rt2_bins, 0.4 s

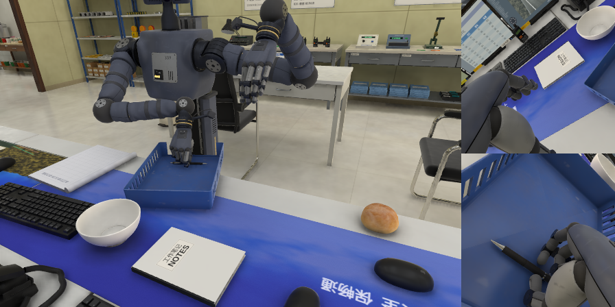R 305 203 0, 0 0 -100, 93 37 0, 7, tips 18 31 106, 18 62 107, 6 44 66, -10 42 59, -22 41 53. L 365 490 311, 0 0 -100, -100 0 0, 96, tips 15 12 123, 21 -106 124, 4 -106 125, -13 -107 122, -28 -104 102. Camera 1090 787 510, -80 -41 -44, -44 90 -3

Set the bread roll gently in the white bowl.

0 128 128 138 128 128 128 232 127 127 128 128 128 128 128 128 132 128 126 131 128 128 129 128 128 128 128 128 128 0 128 128 128 128 128 128 128 128 128 128 128 128 128 128 128
